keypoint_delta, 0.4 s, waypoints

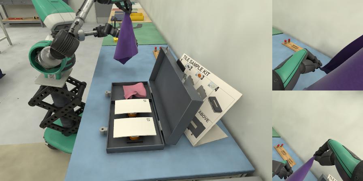R -50 171 1070, 50 82 28, 71 -58 40, 0, tips 13 44 124, 21 50 125, 5 50 126, -13 47 122, -27 49 110. L -5 387 1116, 58 52 -62, -74 2 -67, 0, tips 14 -52 123, 23 -51 126, 4 -51 125, -13 -47 122, -28 -49 109. Base. Camera 627, 0 58 81, 100 0 0

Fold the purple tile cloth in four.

R500531481500500502500500502t506533481i498479490m499491495r500500500l500500500 L488440530480546532484536524t506469483i495521490m501510495r500500500 B500500500
